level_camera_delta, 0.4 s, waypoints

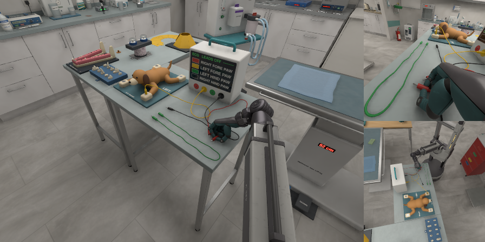R 146 592 527, -34 87 -35, -68 3 73, 0, tips 18 36 103, 19 57 103, 6 34 82, -8 31 75, -17 31 66. Base. Camera 1438, 0 67 74, 100 0 0

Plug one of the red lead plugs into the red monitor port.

R500506499499500500500t500509495i502491495m500498493r500499495l501498493 B500500500
